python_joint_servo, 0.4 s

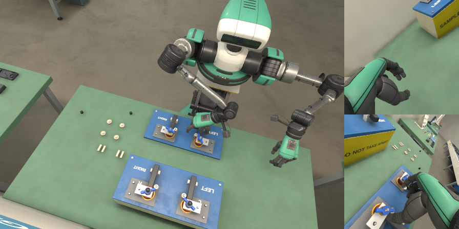R joints 128 13 -113 96 -81 107 -28, 473 -61 126, 1 -1 -100, 20 -98 2, 50, tips 15 2 124, 15 91 125, 6 43 75, -10 40 66, -21 39 59. L joints 141 80 -121 121 76 -67 44, 501 303 152, 1 -1 -100, -100 0 -1, 32, tips 15 -23 124, 24 -70 126, 6 -70 126, -10 -40 66, -21 -39 60. Torso joints 207. Base. Camera 947 -126 990, -52 -8 -85, -27 96 8
right.servo_j([2.240, 0.220, -1.964, 1.674, -1.408, 1.864, -0.482])
right.gripper.move(0.050)
right.move_thumb(0.015, 0.002, 0.124)
right.move_index(0.015, 0.091, 0.125)
right.move_middle(0.006, 0.043, 0.075)
right.move_ring(-0.010, 0.040, 0.066)
right.move_little(-0.021, 0.039, 0.059)
left.servo_j([2.464, 1.399, -2.104, 2.115, 1.331, -1.166, 0.769])
left.gripper.move(0.032)
left.move_thumb(0.015, -0.023, 0.124)
left.move_index(0.024, -0.070, 0.126)
left.move_middle(0.006, -0.070, 0.126)
left.move_ring(-0.010, -0.040, 0.066)
left.move_little(-0.021, -0.039, 0.060)
torso.move(0.207)
base.move(0.000, 0.000, 0.000)

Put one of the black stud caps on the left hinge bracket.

right.servo_j([2.434, 0.572, -2.169, 2.030, -1.507, 1.717, -0.626])
right.gripper.move(0.034)
right.move_thumb(0.015, 0.010, 0.124)
right.move_index(0.015, 0.082, 0.125)
right.move_middle(0.006, 0.044, 0.076)
left.servo_j([2.466, 1.399, -2.103, 2.115, 1.332, -1.169, 0.769])
left.move_thumb(0.015, -0.022, 0.124)
left.move_index(0.024, -0.069, 0.126)
left.move_ring(-0.009, -0.040, 0.065)
